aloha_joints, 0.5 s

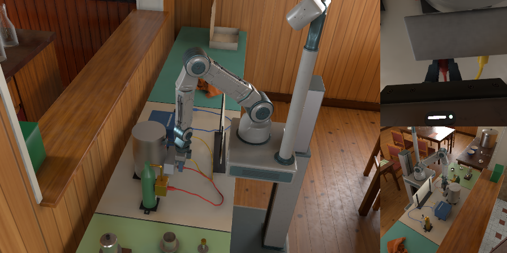R joints -21 45 -2 134 -33 -1 52, 388 111 821, 4 0 -100, 0 -100 0, 17. Torso joints 601. Base. Camera 177 1398 2045, 11 -80 -60, -99 -15 3
[-0.360, 0.785, -0.030, 2.339, -0.578, -0.018, 0.916, 0.15, 0.601, 0.000, 0.000, 0.000]

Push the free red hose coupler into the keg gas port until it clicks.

[-0.319, 0.791, -0.004, 2.295, -0.587, 0.013, 0.903, 0.00, 0.600, 0.000, 0.000, 0.000]
